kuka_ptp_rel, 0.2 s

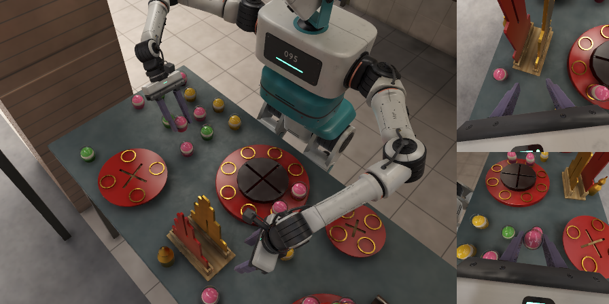R joints 102 73 -107 112 -61 59 -53, 423 -212 892, 8 58 -81, 99 -13 1, 49. L joints 103 39 -114 63 -56 67 -52, 617 248 883, 13 -35 -93, -92 -38 1, 70. Torso joints 292. Base. Camera 914 458 1832, -44 -40 -80, -68 73 0

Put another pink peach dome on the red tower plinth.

R: PTP_REL {A1 -1.16, A2 -3.89, A3 0.91, A4 6.69, A5 -3.88, A6 -4.06, A7 7.74}
R: GRIP(44.7)
L: PTP_REL {A1 -2.66, A2 -4.02, A3 -1.27, A4 -7.61, A5 2.91, A6 -7.06, A7 6.78}
SET_torso({t1 4.4})
